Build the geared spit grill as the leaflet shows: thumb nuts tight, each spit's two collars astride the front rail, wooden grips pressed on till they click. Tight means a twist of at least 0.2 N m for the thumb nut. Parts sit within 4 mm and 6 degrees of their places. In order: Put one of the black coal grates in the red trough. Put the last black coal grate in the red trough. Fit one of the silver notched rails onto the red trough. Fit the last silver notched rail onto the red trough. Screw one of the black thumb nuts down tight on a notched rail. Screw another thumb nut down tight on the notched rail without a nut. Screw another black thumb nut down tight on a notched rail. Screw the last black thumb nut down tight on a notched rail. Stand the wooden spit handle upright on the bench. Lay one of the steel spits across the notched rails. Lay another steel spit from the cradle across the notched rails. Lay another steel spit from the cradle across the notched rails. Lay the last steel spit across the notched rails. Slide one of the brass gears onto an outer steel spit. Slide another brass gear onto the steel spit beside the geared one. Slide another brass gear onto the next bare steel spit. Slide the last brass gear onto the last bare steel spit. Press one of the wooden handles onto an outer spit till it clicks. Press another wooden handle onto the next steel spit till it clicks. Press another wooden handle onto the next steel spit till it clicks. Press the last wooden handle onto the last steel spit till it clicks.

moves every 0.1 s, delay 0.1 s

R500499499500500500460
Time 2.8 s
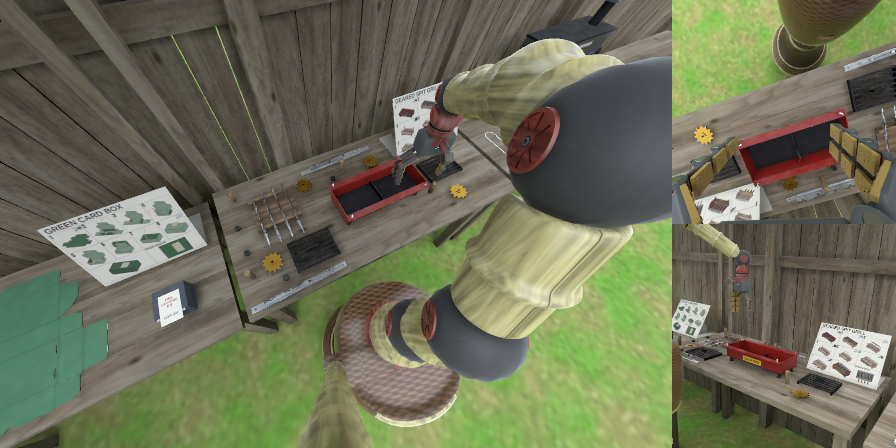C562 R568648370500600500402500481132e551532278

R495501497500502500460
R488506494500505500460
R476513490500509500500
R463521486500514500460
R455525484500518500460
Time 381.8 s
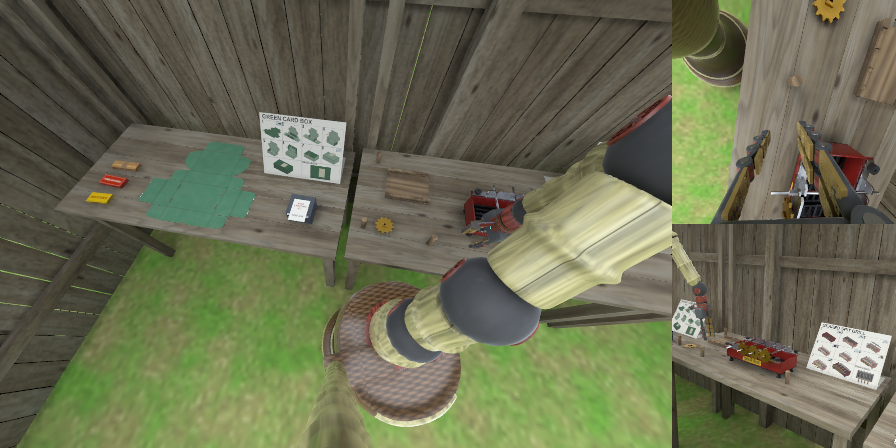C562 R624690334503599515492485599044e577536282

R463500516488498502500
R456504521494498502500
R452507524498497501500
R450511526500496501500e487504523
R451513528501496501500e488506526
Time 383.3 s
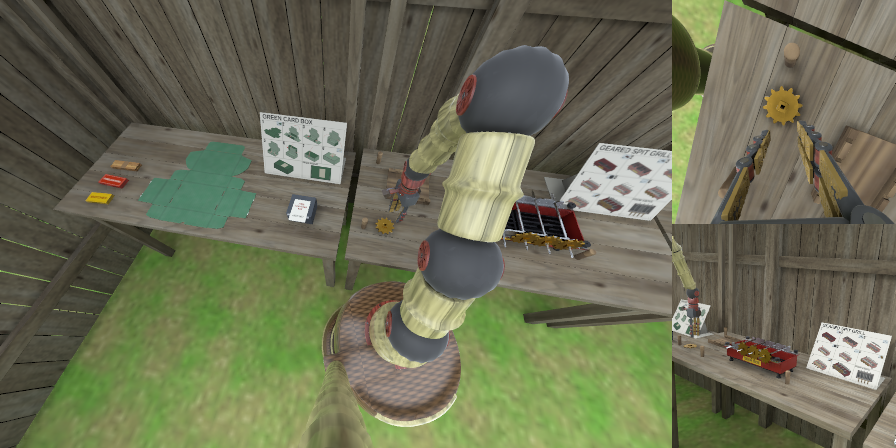C562 R565706369500600499477501597044e557547315

R500499499
hold
hold
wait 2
R501499499
hold
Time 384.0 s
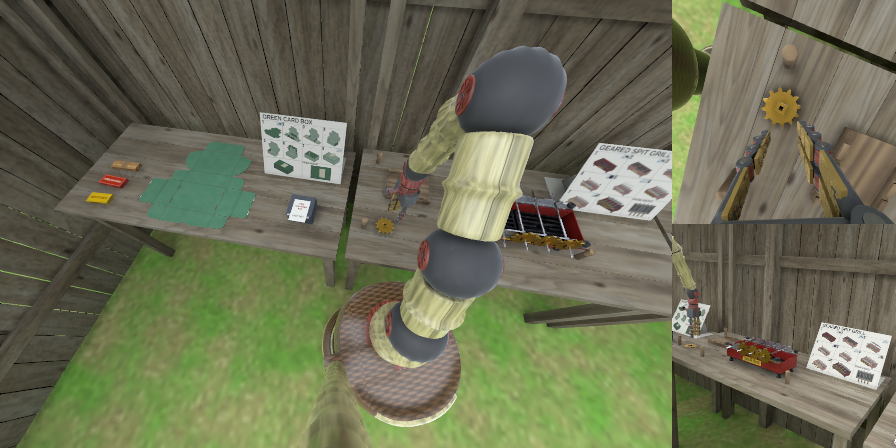C562 R565706369500600500478500597044e557547316

hold
hold
R496502498500505500500
R493506496500511500500
R489509495500516500500
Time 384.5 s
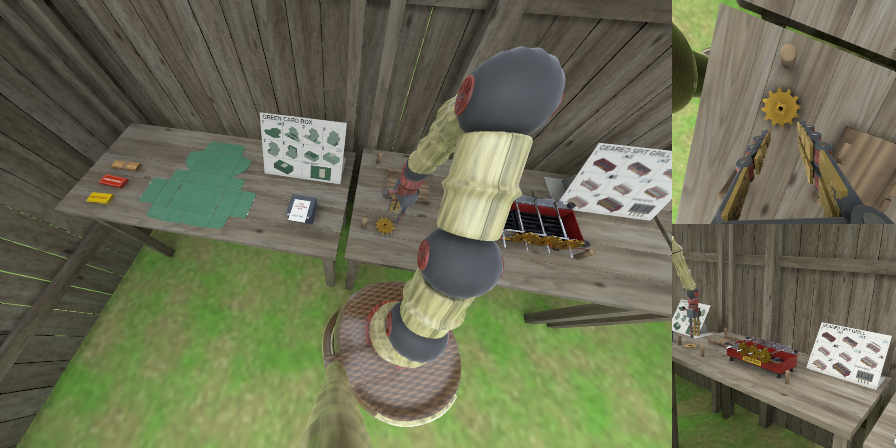C562 R564707369500600500482500598044e557547316

R488510495501518500500
R489511495500519500500
R490512496500519500500
R491513497500519500500
R493515496501517500500
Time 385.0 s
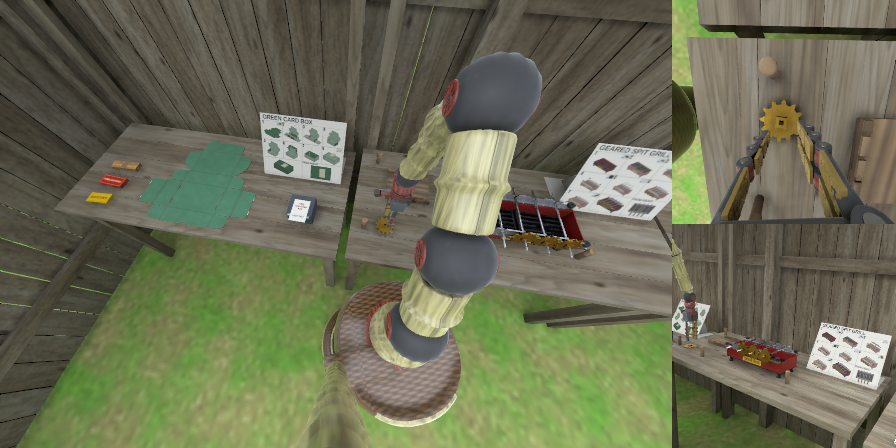C562 R559714367500600500515500599044e554550320

R496518497501512500500
R498519498
R499516499
R500510499500500500500
R500503499
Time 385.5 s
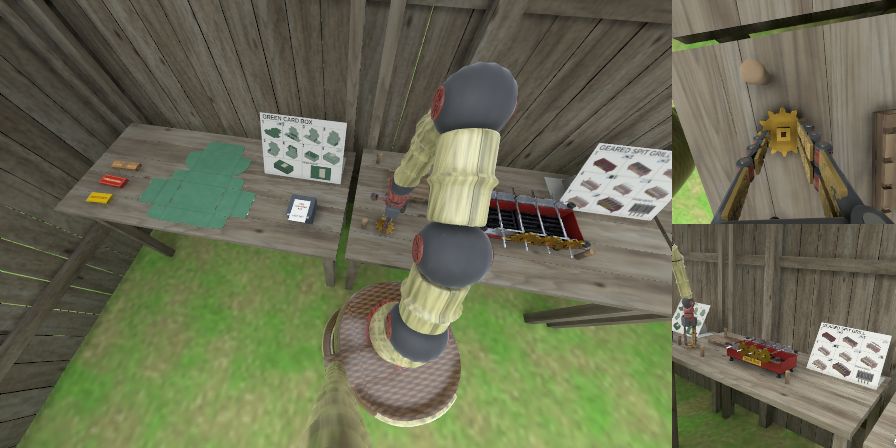C562 R557723366500600500528500596044e554556326

hold
R500498499500500500490
R500498499500500500460
R500499500500500500460
R500499499500500500460
hold
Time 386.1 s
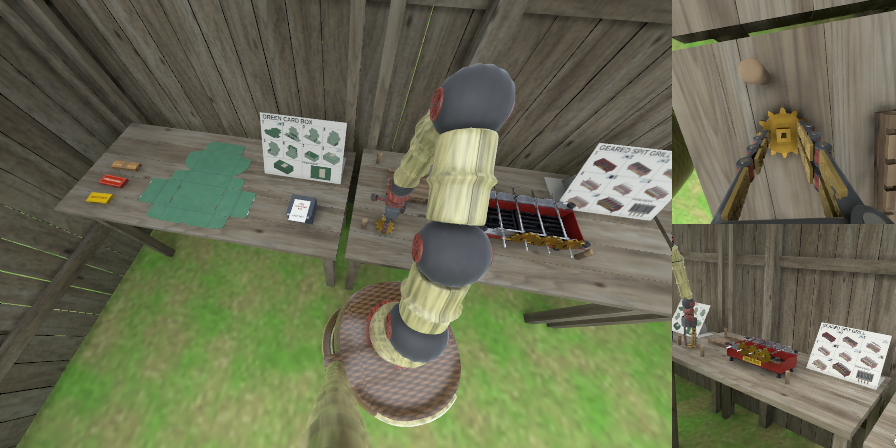C562 R557724366500600500529500596044e554557327

R500498499500500500460
hold
hold
hold
hold
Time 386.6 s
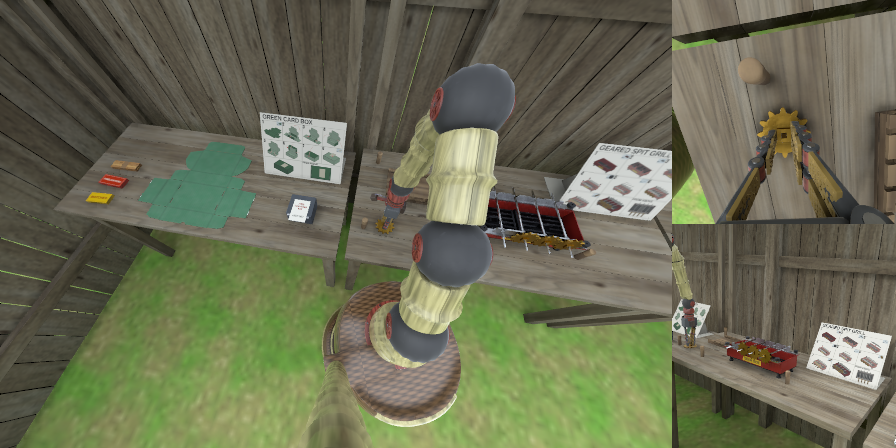C562 R557724366500600500529500596022e554557327

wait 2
R500493499
R501486498
R506479496
R514475491
R528475484500499500500
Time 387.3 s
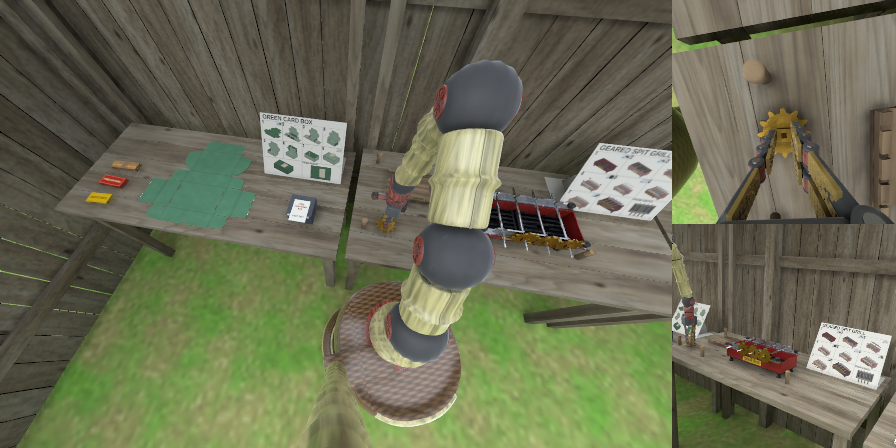C563 R558719365500600500529500596022e554554323

R540476478
R547477475500499500500
R548476475500499500500
R547476474499498499500
R547476475
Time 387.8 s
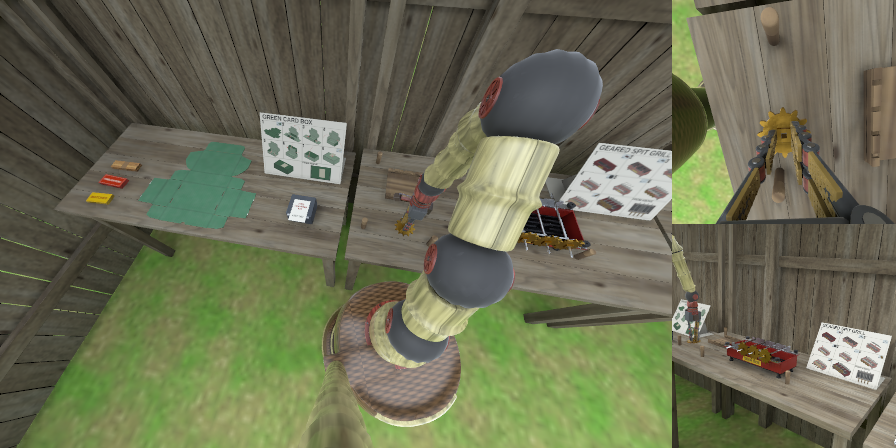C562 R577708356499600501527500596022e564545310

R547477474499499499500
R547476474500499499500
R547476474500498499500
R547476475
R546477476500499499500
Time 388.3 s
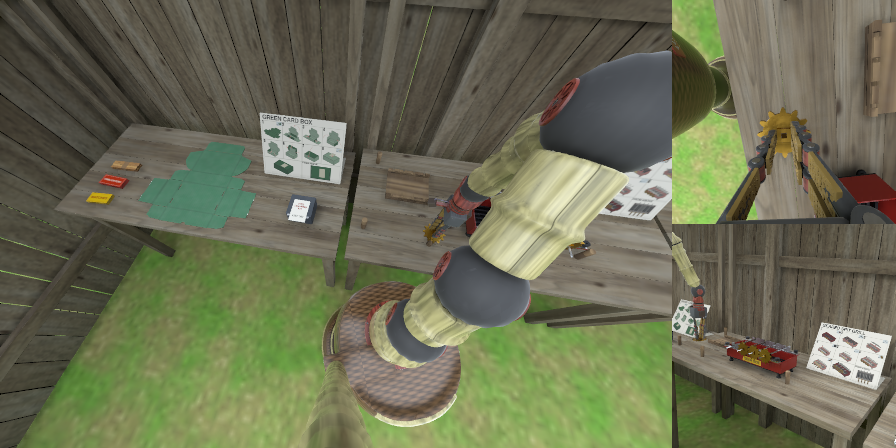C562 R601697343499600501525499597022e572539295

R544477477503499498500
R536481480509499497500
R530484484515499496500
R526487486518499496500
R526487486519499496500
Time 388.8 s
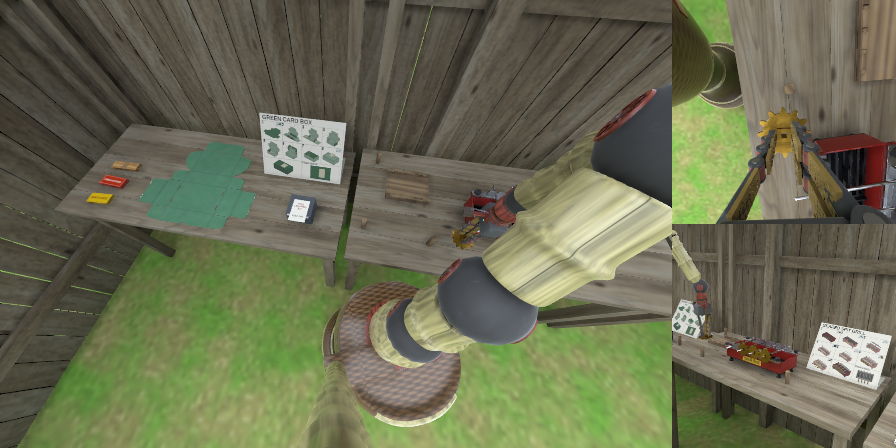C562 R621687334502599513523487597022e574535281

R527489486519500496500
R528491486519500496500
R528493485519499495500
R528495486519499495500
R528497486519499495500
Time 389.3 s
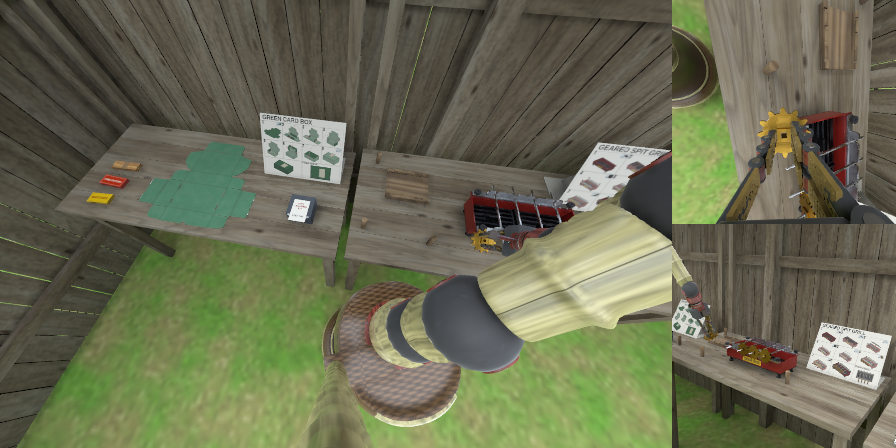C562 R636683327507589546520454586022e575537269

R528500486519500496500
R527503486520500495500
R526507486520500495500
R525510486520500495500
R524512487519500496500
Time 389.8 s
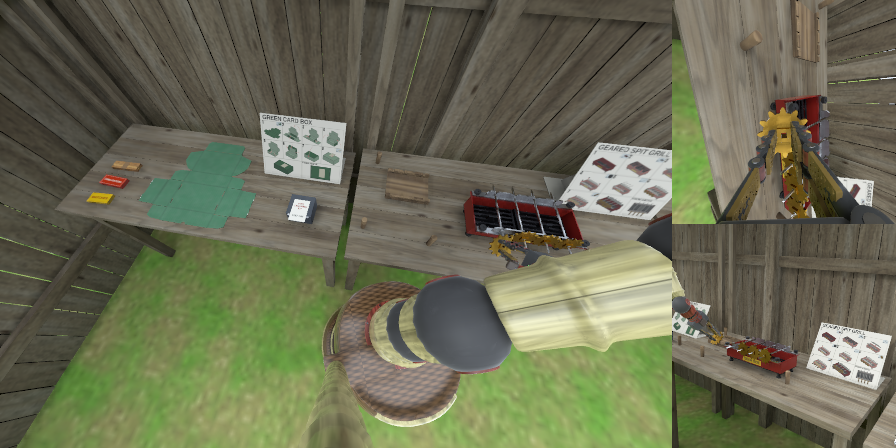C562 R650685321513567573515425565022e588549261

R522514487519500496500
R521516488519500495500
R520518488520500495500
R520518489520500496500
R520518489520500496500
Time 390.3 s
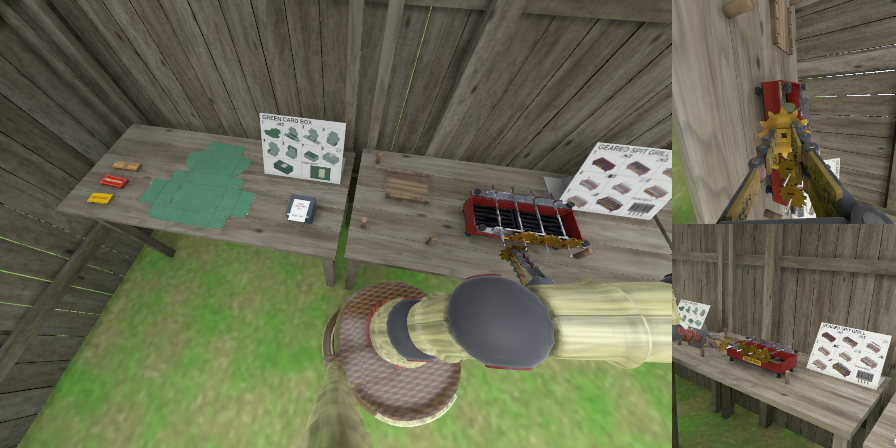C562 R662693315516537592508407536022e611571252

R521517490519500495500
R518515498517501496500
R514510506515501497500
R508504512510501498500
R503500513505500498500
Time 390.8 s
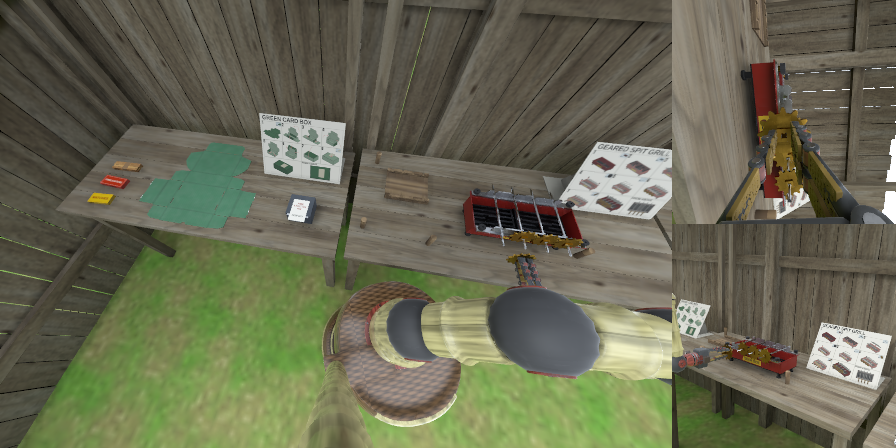C562 R672702313517505598501400504022e627599247

R500498509
hold
R499498500
hold
hold
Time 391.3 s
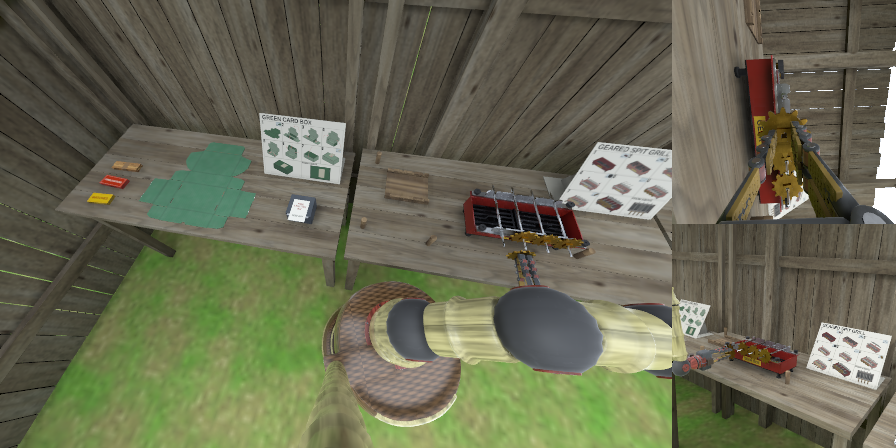C562 R673703316517500598500400500022e629603249

hold
hold
R498498501501500500500
Re494503501
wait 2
R499498500
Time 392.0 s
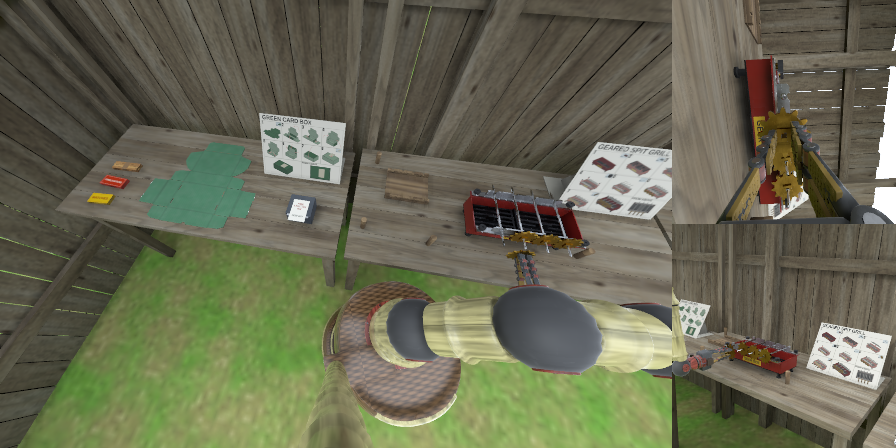C562 R673702316517500598500400500022e628603249

R495498501500500502500
R486497503501500504500
R476496505501501507500
R471496507501500508500
R473496507501500508500
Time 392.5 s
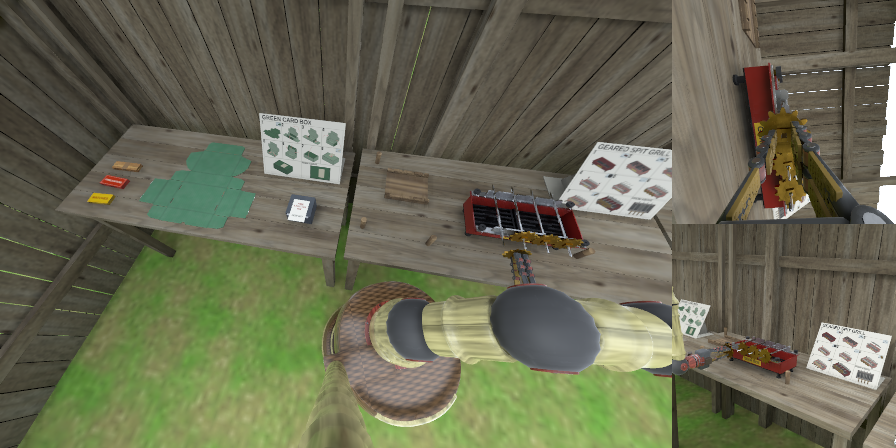C562 R668702317518500598506400499022e627601250

R480497505502500506500
R487498504501500505500
R494498507501499502500
R499498511
R502498514
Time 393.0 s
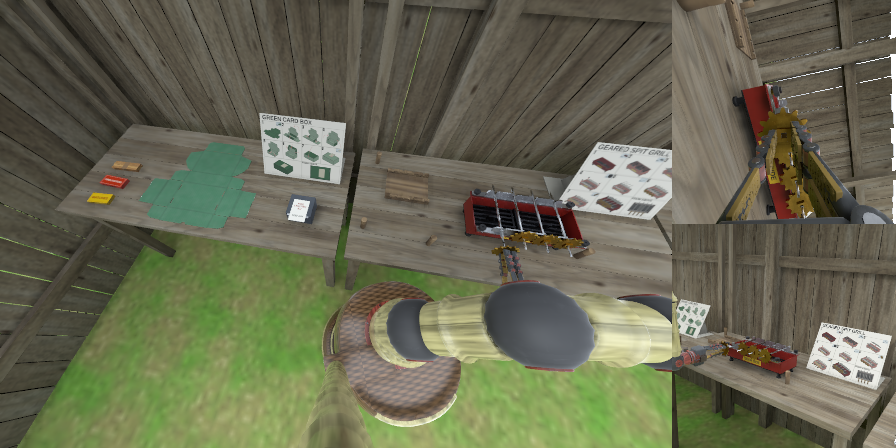C562 R660702320518501598516401498022e625599252

R502498515
R502498515
R502498515
R502497515
R502498515
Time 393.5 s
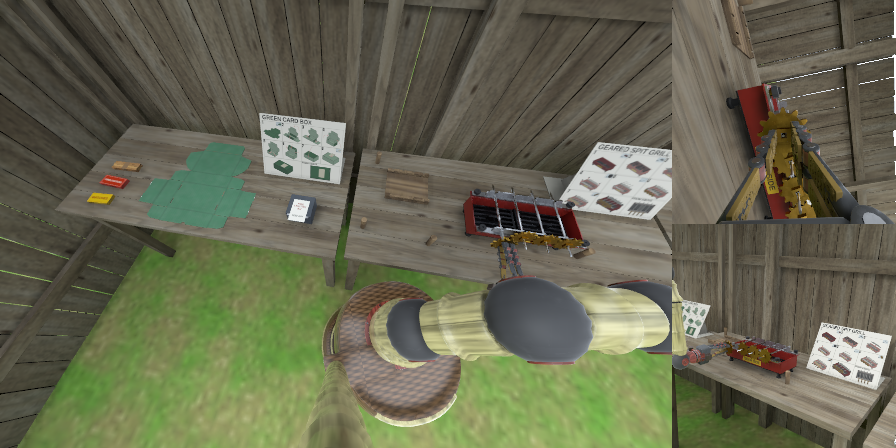C562 R661702328518501598515401498022e626599258

R502498515
R501498512
R500497506
hold
hold
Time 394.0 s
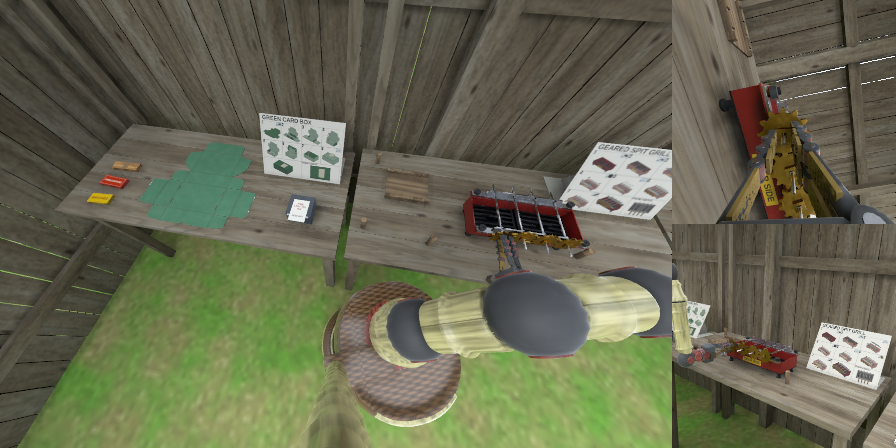C562 R662702335518501598515401498022e625599263

hold
R499498501502500507500
R499498502503500513500
R500498503503500517500
R500498504503500516500
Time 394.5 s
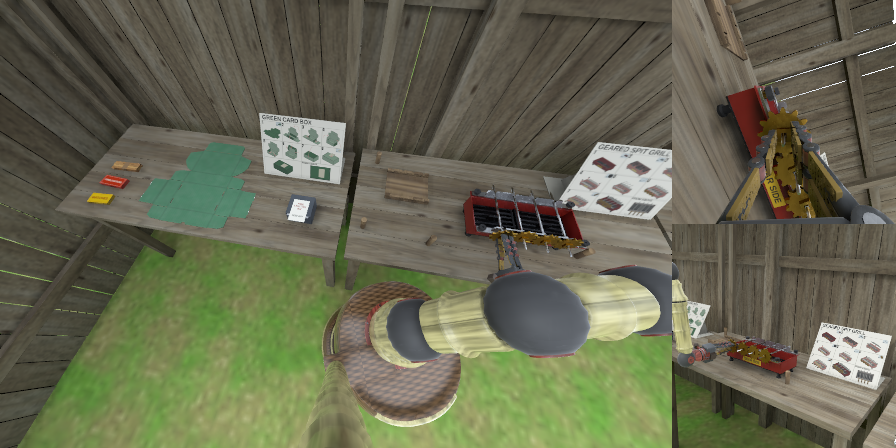C562 R662702335518501598527404496022e626599264

R500498505502500510500
R500497505502500504500
R499497505
R499498505
hold
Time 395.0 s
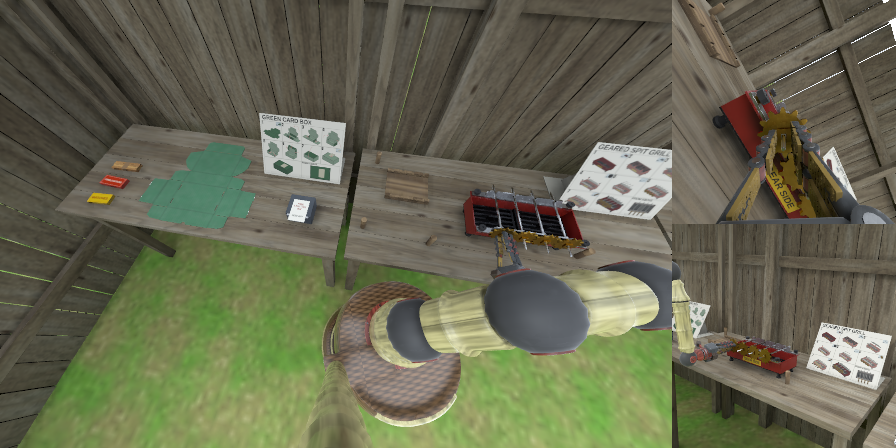C562 R663702338518501598539408493022e627599266

hold
R499498501
R500498501500500500514
hold
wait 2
R499499500
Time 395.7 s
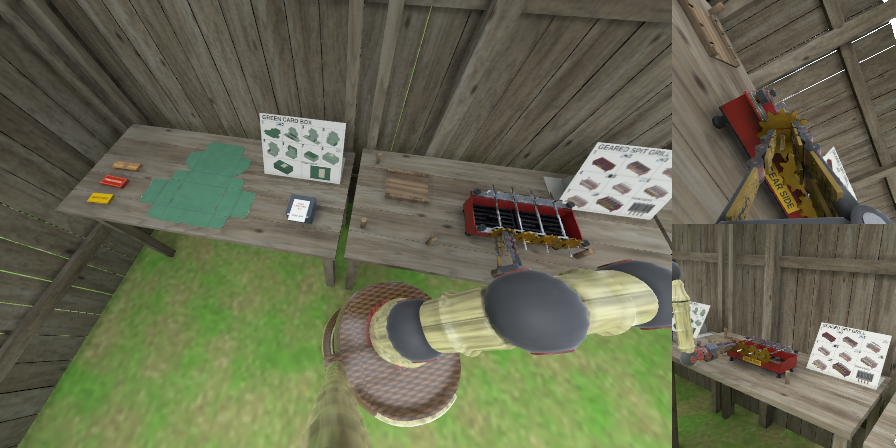C562 R663701338518501598539408494026e627599266

R499499500
hold
hold
R498499495
R497499488
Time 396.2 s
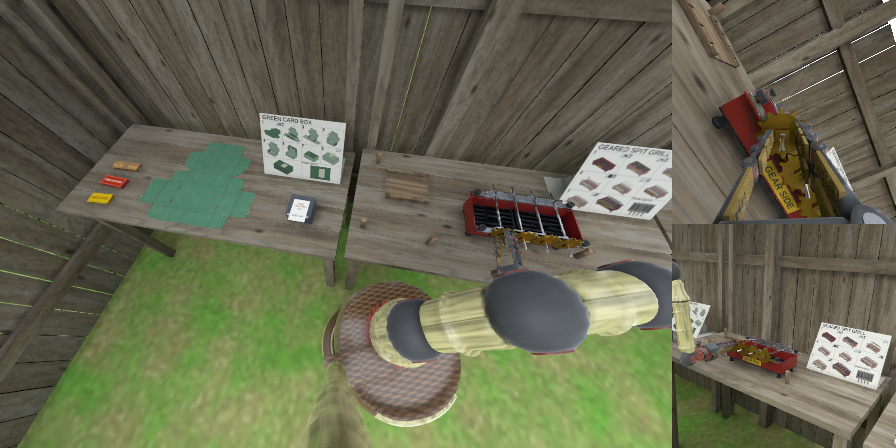C562 R663701338518501598539408493036e627599266

R494499474
R492498464499499500516
R493495462496500500500
R495492469492500500500
R496489482486499501500
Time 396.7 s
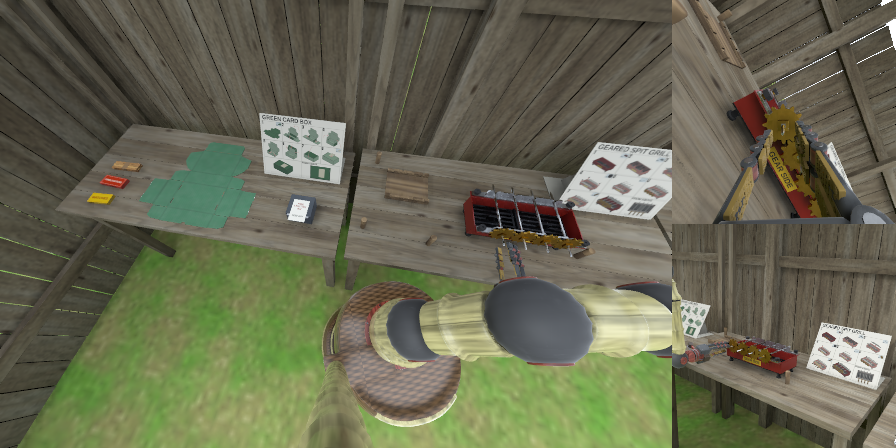C562 R660701324518504598540408497038e626597257

R497486493482499502500
R495485500480499502500
R490489504480499503500
R488493506480499502500
R486496507480499502500
